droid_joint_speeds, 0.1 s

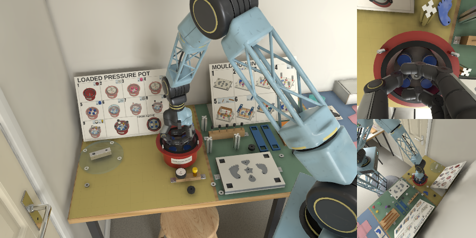R joints 11 43 -13 107 16 33 107, 660 -230 94, -1 0 -100, -77 -63 0, 36, tips 0 -32 176, 30 -20 143, 0 26 178, -30 -20 143. Torso joints 559. Camera 137 536 974, 43 -64 -64, -85 -53 -4

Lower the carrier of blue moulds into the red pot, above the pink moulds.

[0.01, 0.00, 0.00, 0.01, 0.00, -0.01, -0.01, 0.71, 0.000, 0.026, 0.006, 0.000, 0.000, 0.000, 0.000, 0.000, 0.000, 0.000, 0.000, 0.000, -0.001]
